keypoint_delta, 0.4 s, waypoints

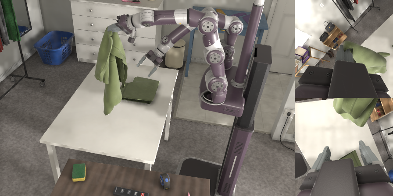R 11 924 1557, -62 74 -27, -76 -48 44, 81. L -162 598 1399, -81 43 40, 58 69 43, 4. Base. Camera 1264, 2 59 81, 100 -3 0

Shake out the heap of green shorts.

R500500500 L500500500498495498503502502
